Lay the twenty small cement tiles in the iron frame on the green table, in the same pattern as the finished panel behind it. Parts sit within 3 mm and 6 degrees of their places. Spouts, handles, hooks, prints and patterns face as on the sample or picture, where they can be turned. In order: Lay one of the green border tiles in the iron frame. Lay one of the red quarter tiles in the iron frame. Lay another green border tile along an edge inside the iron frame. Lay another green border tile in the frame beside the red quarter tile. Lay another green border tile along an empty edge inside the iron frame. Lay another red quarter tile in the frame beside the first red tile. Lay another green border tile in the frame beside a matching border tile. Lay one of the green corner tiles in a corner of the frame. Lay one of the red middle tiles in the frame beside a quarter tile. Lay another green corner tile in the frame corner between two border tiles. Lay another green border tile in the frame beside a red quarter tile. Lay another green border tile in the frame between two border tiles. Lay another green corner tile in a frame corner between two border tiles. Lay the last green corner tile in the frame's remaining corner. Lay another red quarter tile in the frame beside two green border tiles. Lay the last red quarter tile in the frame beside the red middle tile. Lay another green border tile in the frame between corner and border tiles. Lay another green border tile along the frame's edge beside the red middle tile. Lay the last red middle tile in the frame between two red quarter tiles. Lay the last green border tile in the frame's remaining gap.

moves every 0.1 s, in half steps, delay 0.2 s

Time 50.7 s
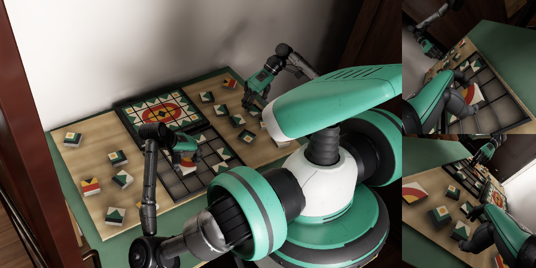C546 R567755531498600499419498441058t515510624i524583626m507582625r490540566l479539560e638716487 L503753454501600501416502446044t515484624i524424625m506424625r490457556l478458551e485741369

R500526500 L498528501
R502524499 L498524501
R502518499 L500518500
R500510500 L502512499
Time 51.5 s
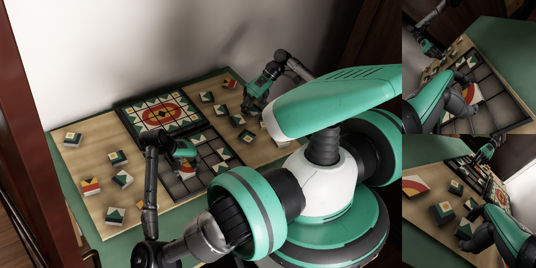C546 R567761532498600499419498441058t515510624i524583626m507582625r490540566l479539560e637718486 L503760454501600501416502446044t515484624i524424625m506424625r490457556l478458551e487742366

hold
Rt500505500i500495500m500495500 Lt500489498i500505499m500505499
Lt501500500i500501500m500501500
Rt500505500i500495500m500495500 Lt500501500i500499500m500499500
Rt500504500i500495500m500495500 Lt500501500i500498500m500498500
Rt500499500i500495500m500495500 Lt500501500i500497500m500497500
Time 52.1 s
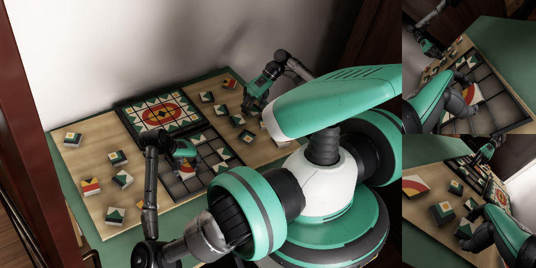C546 R567761532498600499419498441051t515514624i524580626m507579625r490540566l479539560e638718486 L503760454501600501416502446046t515485624i524424625m506424625r490457556l478458551e487742367

Rt500501500i500499500m500499500 Lt500502500i500497500m500497500
Rt500509499i499497499m500497499r500500499l500500499 Lt500504500i500496500m500496500r500502504l500501501
Rt501519497i499495499m500495498r500500497l500500497 Lt500503500r500501503l500502505
Rt501522496i499491498m499492497 Lr500502507l500501504
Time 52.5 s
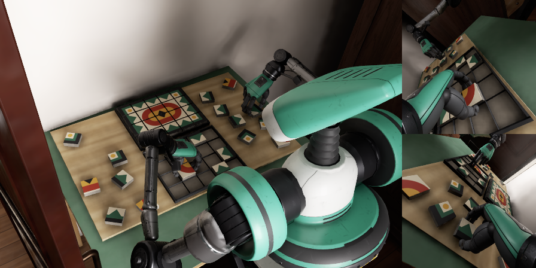C546 R567761532498600499419498441048t515513625i524576626m507576626r490540566l479539560e638718486 L503760454501600501416502446051t515487624i524421625m506421625r490457556l478458551e487742367

Rm499491497r500500497 Li500499500m500499500l500501503
R500492500t502521496i499489498m499489497r500500497l501500498 L500494500m500499500r500500504l500500502
R500480500l501501498 L500484500r500500502
R499468498r500500497l501501498 L497472499r500500502l501500502
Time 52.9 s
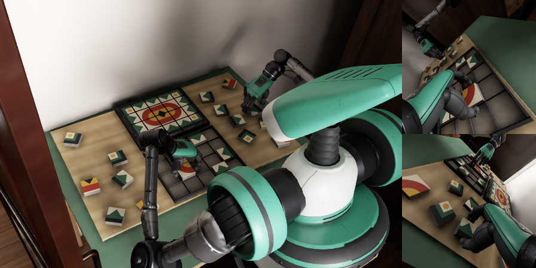C546 R567761532498600499419498441045t515516624i523576625m506576625r491540562l479539557e638718486 L503760454501600501416502446056t515490624i524418625m507418625r490459563l478460556e487742367

R498460496t501521496r500500497l500500498 L496464500500498500500
R490462487 L486466502500488500500r500500502l500500502
R480472472500502500500r499501498l500500498 L466476506500474500500r500501501l500500502
R466482456e509504496 L446486510500458500500e499502487
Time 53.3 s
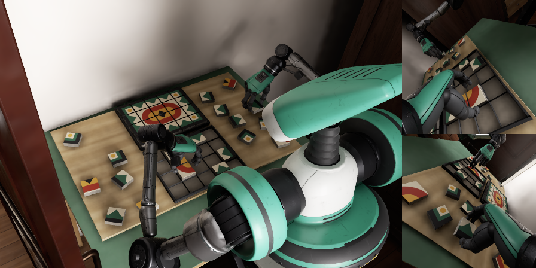C546 R567754531498600499419498441045t515516624i523576625m506576625r491540559l479540554e638717486 L502754454501600501417502445057t515490624i524418625m507417625r490459565l479460558e486741368

R455490443500502500500e507508495 L429492512499444498500
R449496435500504500500m500490498r500501499l500501499 L421498513499438498500l501501500
R447500431 L417500513500436500500
R447500431500502500500 L415500514501434502500
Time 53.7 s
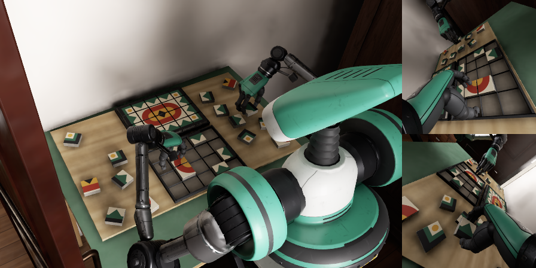C546 R559751521498600499418498442045t515516624i523576625m506576625r490541558l479540552e639717486 L490751456502600501441502420057t515490624i524418625m507417625r490460566l478460559e485741366

R448498433498504501500r500501499l500501499 L416498516501434502500
R448500433 L417500515500434500500
R446500432500502500500 L417502515500436500500
R448500433500504500500r499502499 L418502517501436502500
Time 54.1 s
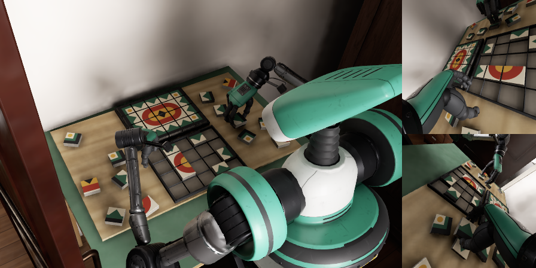C546 R547751506499600499417498444045t515516624i523576625m506576625r490542557l478542551e638721484 L471751459501600502486502401057t515490624i524418625m507417625r490460566l479461559e485740363

R448500433 L418504517501436502500
R456502440501502502500 L428506515501442502500
R466504454501502502500 L444510510499454503500
R477504471 L464510506499470503500
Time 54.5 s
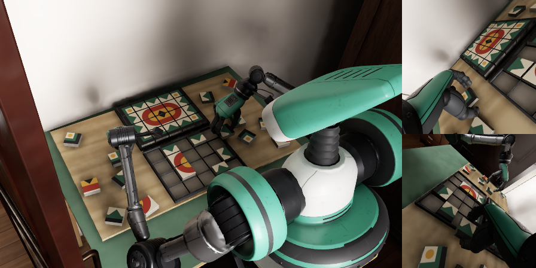C546 R536751491499600499416498446045t515516624i523576625m506576625r490543556l478542551e632725483 L453752463500600502533502406057t515490624i524418625m507417625r490460566l479461559e485740367

R489502485 L483510505500486500500
R498500494 L494506502500496500500
L500502500
hold
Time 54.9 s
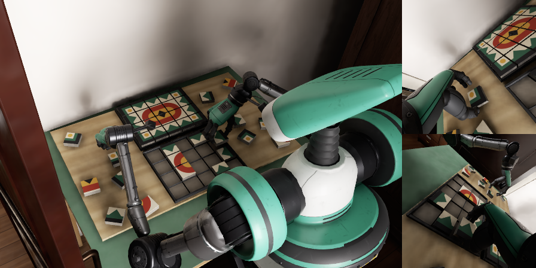C546 R532752485498600499415498447045t515516624i523576625m506576625r489543556l478542551e629727482 L446754464500600502550502414057t515490624i524418625m507417625r490460566l479461559e485741370

hold
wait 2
R500510500 L501510502
R499520503 L502522504
R499522503 L503526503
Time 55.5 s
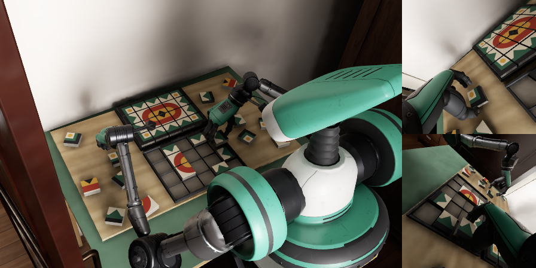C546 R532753486498600499415498447045t515516624i523576625m506576625r489543556l478542551e629727481 L446754464499600502550502414057t515490624i524418625m507417625r490460566l479461559e485741370

R500520500 L503524501
R499516498 L500518500
R500512500 L499512498
hold
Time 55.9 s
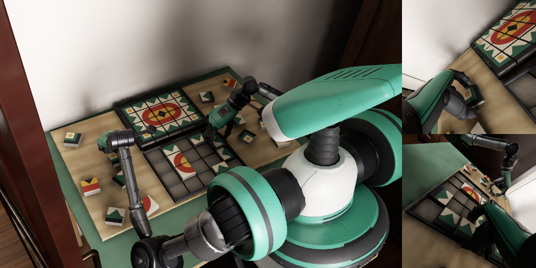C546 R532758486498600499415498447045t515516624i523576625m506576625r489543556l478542551e629728480 L446760465499600502550502414057t515490624i524418625m507417625r490460566l479461559e487742369

hold
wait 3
Rt500511499i500495500m500495499 Lt500494500i500505500m500505500
Rt500499500i500499500m500499500
Ri500501500m500501500 Li500505500m500505500
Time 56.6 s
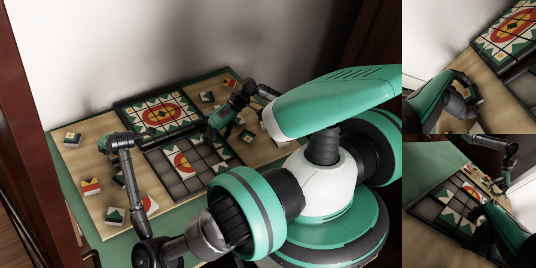C546 R531759486498600499415498447045t515516624i523576625m506576625r489543556l478542551e629729480 L446761464499600502550502414057t515490624i524418625m507417625r490460566l479461559e487742369

Rt500499500i500502500m500502500 Lt500496500i500505500m500505500
Rt500499500i500502500m500502500 Lt499500500i499500500m500501500
Rt500498500i500503500m500503500 Lt500492499i499503500m500503499r500499499
Rt500495500i500504500m500505500r500498504l501498502 Lt501484497i499506499m500506498r500500497l500500498
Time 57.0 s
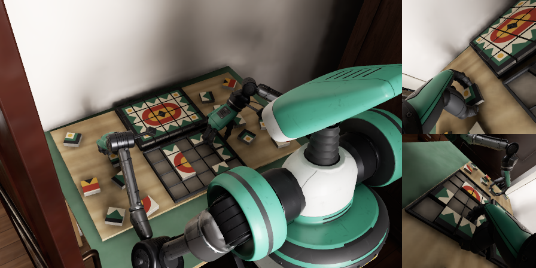C546 R531759486498600499415498447049t515514624i524578625m506578626r489543556l478542551e629729480 L446761464499600502550502414047t515485624i524423625m507423625r490460566l479461559e487742369

Rm500504500r500499503l500499503 Lt502479496i500509499m499509498
Rt500497500r500498507l501498506 Li500509499r500500497l501500497
Rt501500500r500500504l500499503 Lt501480497i499511499m499511498r500500497l501499497
R501494497t500501500r500499503 L500492500i499511498r500500497
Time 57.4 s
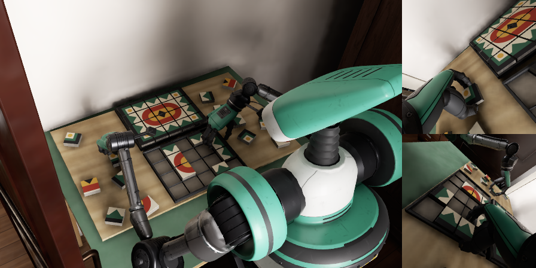C546 R531759486498600499415498447058t515510624i524582625m506583626r490542559l478541553e629729480 L446761464499600502550502414045t515483624i524423625m506423625r490460563l479461557e487742369

R501486497r500500502l500500502 L500480500r500500497l500500498
R501476502 L502468499t501479496r500500497l500500498
R500470506500502500500r500500502 L506462498500504500500
R503472523500506500500r500500502l501500502 L516464491500512500500r500499498l500499498e496496500
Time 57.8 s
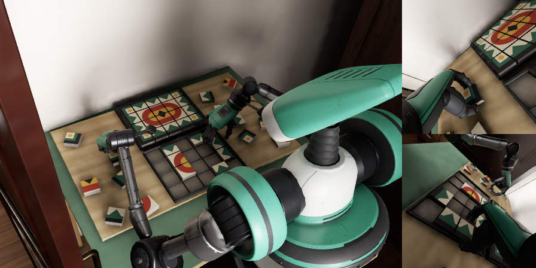C546 R532757486498600499415498447057t515511624i524582625m506583626r490541563l478540557e629728480 L446758465499600502550502414044t515484624i523424625m506424625r490460560l479461554e487742369

R510480550500514500500 L531472481500526500500e498500484
R516486580501524502500 L549482471500542500500e499502466
R519492603501530502500r500499501l500499501 L564490462500556500500r499499499l500499499
R521496617503534501500 L573496457500562500500
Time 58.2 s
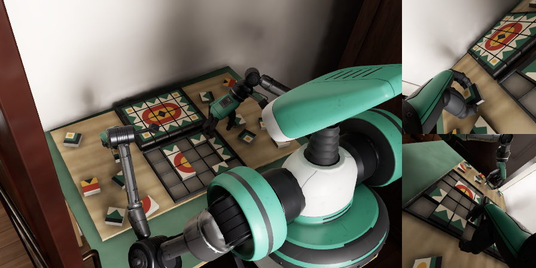C546 R533752494498600499412498453057t515511624i524582625m506583626r490541565l479540559e629726482 L451752462499600502537502407044t515484624i523424625m506424625r491459558l479460552e485741368

R521498623503536503500 L577500455500564500500
R521498623503536503500 L577500455500566500500r500499499l500499499
R520498622504536500500 L578500454500566500500
R520500622504536500500e485472517 L578500454499566498500
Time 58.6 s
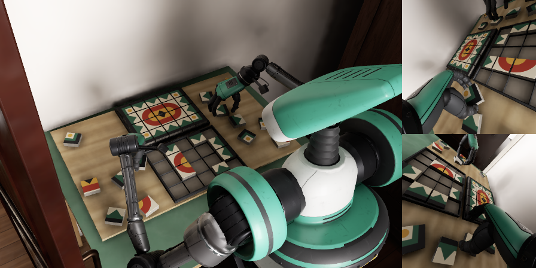C546 R537751520497600501403497478057t515511624i524582625m506583626r490540566l478539560e631722484 L467751453499600502492502400044t515484624i523424625m506424625r490459557l478459552e486741358

R520500622505538502500e479470517 L577502455497566499500
R521502623505538502500 L577502457499566498500
R520504620504536500500 L577502457499564498500e503500492
R518510605504532500500 L568504461499558498500e504502498
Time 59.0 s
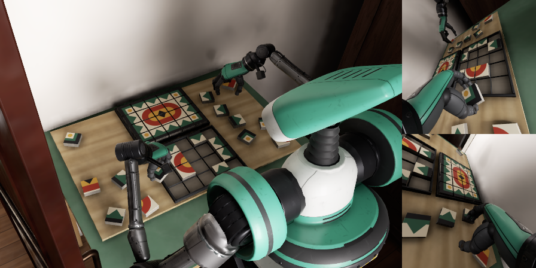C546 R542751547497600504400497505057t515511624i524582625m506583626r490540566l478539560e627717488 L484751443500600502445502416044t515484624i523424625m506424625r490458556l478458551e485740352

R513512583504524500500 L554506469499546498500
R508512555504516500500 L535506479500530500500
R503510527504508498500 L518504490500514500500
R499508509 L507502495
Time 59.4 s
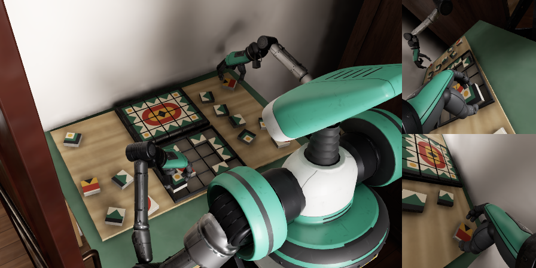C546 R545753568497600506404496526057t515511624i524582625m506583626r490540566l478539560e616709491 L498752436501600502418502443044t515484624i523424625m506424625r490458556l478458551e486739350

L502500499499502498500
L500500500
hold
hold
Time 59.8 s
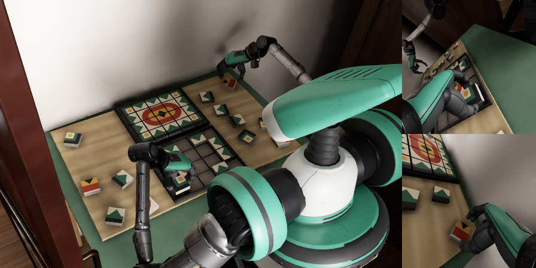C546 R545755570498600507404496528057t515511624i524582625m506583626r490540566l478539560e613706491 L499753435502600502415502447044t515484624i523424625m506424625r490458556l478458551e486739350

hold
R500510500 L501508502
R501522502 L503518501
R500526500 L503522501
R500524500 L501520502
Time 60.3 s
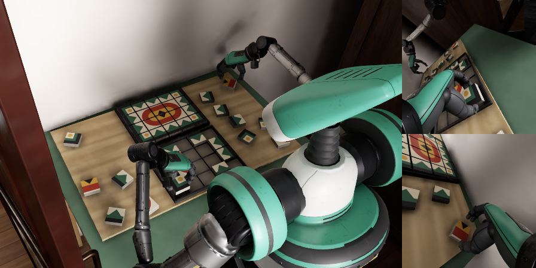C546 R545756570498600508404496528057t515511624i524582625m506583626r490540566l478539560e612707491 L499753435502600501415502447044t515484624i523424625m506424625r490458556l478458551e486740350

R502518499 L500516500
R502510499 L499510498
R500504500
L500504500
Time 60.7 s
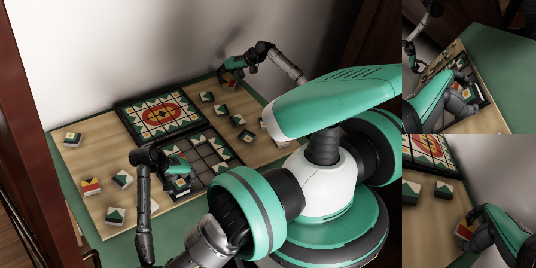C546 R546761570498600507404496528057t515511624i524582625m506583626r490540566l478539560e611708490 L499758436502600501415502447044t515484624i523424625m506424625r490458556l478458551e487740349

hold
hold
hold
hold
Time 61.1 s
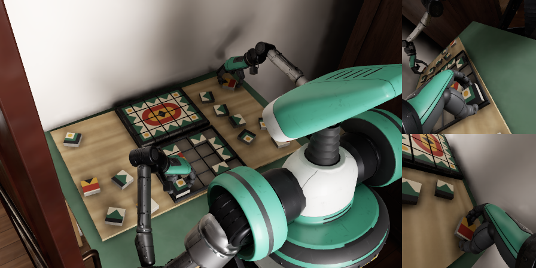C546 R546762570498600507404496528057t515511624i524582625m506583626r490540566l478539560e611708490 L499758435501600501415502447044t515484624i523424625m506424625r490458556l478458551e487740349

Rt500505500i500495500m500495500 Lt501489499i500505500m500505499
Lt501500500i500501500m500501500
Rt500505500i500495500m500495500 Lt500501500i500499500m500499500
Rt500504500i500495500m500495500 Lt500502500i500499500m500499500
Rt500499500i500499500m500494500 Lt500502500i500498500m500498500
Rt500503500i500499500m500498500 L499502498500500500500t500503500i500497500m500497500
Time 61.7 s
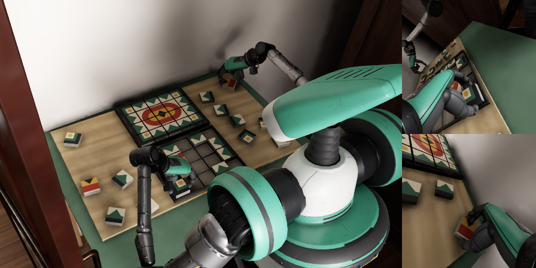C546 R546762570498600507404496528049t515515624i524578625m506578626r490540566l478539560e611708490 L499758435501600501415502447048t515485624i523423625m506422626r490458556l478458551e487740349

Rt501511498i500496499m500496498r500500498l501501498 Lt500505500i500495500m500495500r500501504l501502502
Rt501520497i499492499m500494498r500500497 Lt500506500i500496500l500501503
Rt501522496i499491498m500491497l501501497 Lt501506500r500503505l501502506
Ri499489498m500489497r500500497l501500497 Lr500501505l500500504
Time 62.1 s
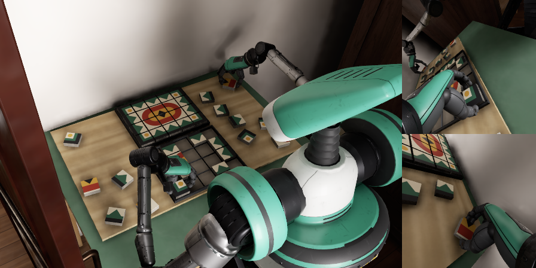C546 R546762570498600507404496528047t515515624i524577625m506576625r490540565l479539559e611708490 L499758435501600501415502447053t514487624i524419625m506418626r490459558l478459552e487740348

R500492500r500500497 L500494500r500500504l500501502
R500478500l500500498 L500484500t501500500r500499503l500500502
R499466498t502521496r500500497l500500498 L500474500t500498500r500500502
R500458494500502500500 L499468498500498500500r500500502
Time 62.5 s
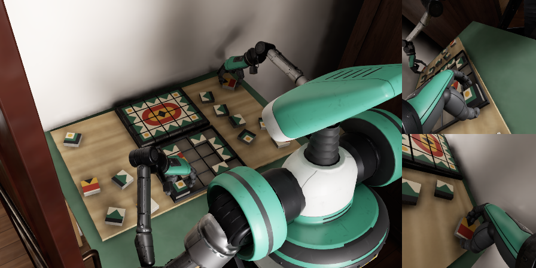C546 R545761570498600507404496528045t515516624i524576625m507576625r490540561l479539556e611708490 L499758435501600501415502447060t515492624i524417625m506417626r490460564l478460556e487740348

R496460480500504500500r500501497l500501498 L491470495500492500500t500498500l500500501
R489470457498508501500 L478474490500482500500l500500501
R482482430498514501500r500501498l500501498 L465480484500470500500
R476490406500518500500 L456484482500462500500e513500469
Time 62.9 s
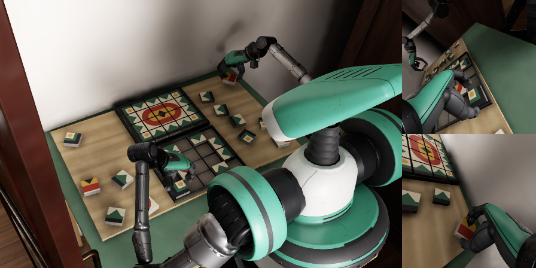C546 R545753567499600508405496530045t515516624i524576625m507576625r490541559l478540553e615708490 L498752435501600501418502443058t515490624i524417625m506417626r490460566l478460558e486739349

R471496393500520500500 L450488480498458501500l501501501
R469496389500520500500r500501499l500501499e543528484 L450490478498456501500
R467498390498520501500 L448490478500454500500
R467498390498520501500 L448490478500454500500
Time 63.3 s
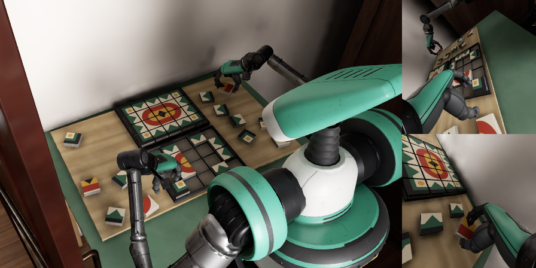C546 R539751547500600508410496543045t515516624i524576625m507576625r490541557l478541552e628718487 L488748431501600501438501422058t515490624i524417625m506417626r490460566l479461559e488739343

R467498390498520501500r500501499 L448488478498456501500
R469498389498520501500 L448488478498456501500
R470500391498522501500 L450490478498454501500
R470500391500522500500 L450490478498454501500
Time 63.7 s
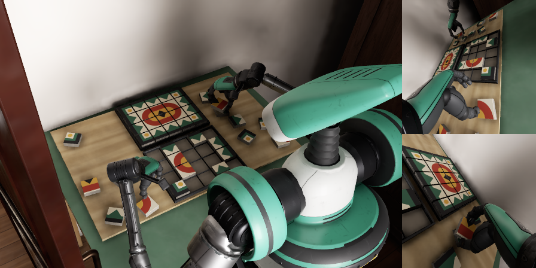C546 R533751522500600508418496556045t515516624i524576625m507576625r490542556l478542551e632724483 L476746426500600501468501405058t515490624i524417625m506417626r490460566l479461560e492739337

R468500392500520500500 L448490478498456501500
R470500391497520499500 L448490478500456500500
R470500391497520499500 L448490478500456500500
R470500391500520500500 L450488480498456501500e506504504
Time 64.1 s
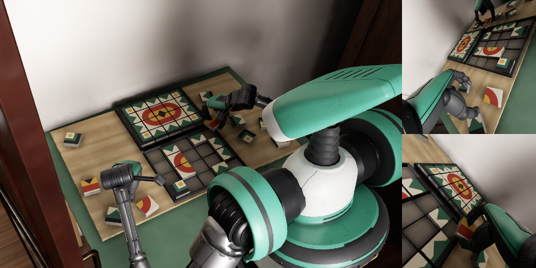C546 R526751499501600508428495569045t515516624i524576625m507576625r490543556l478542551e626730479 L465743422500600501502501400058t515490624i524417625m506417626r490460566l479461560e494739334

R470500391500520500500 L450488480498456501500e502504506
R471502393499520498500 L450488480498456501500
R473504405499518498500e432512468 L456490482498460501500
R477504425500514500500 L464492487500470500500
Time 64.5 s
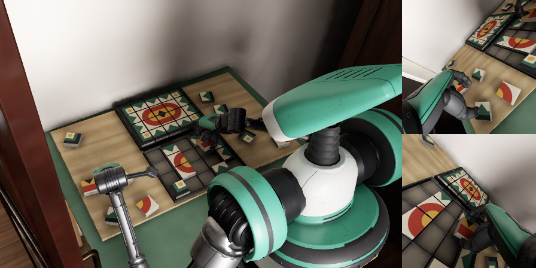C546 R520751475502600507440495580045t515516624i524576625m507576625r490543556l478542551e613735473 L454741417500600500535500406058t515490624i524417625m506417626r490460566l479461560e496740334

R486504452500508500500 L477494492500480500500
R495502478499504498500 L490496496
R500502494
hold
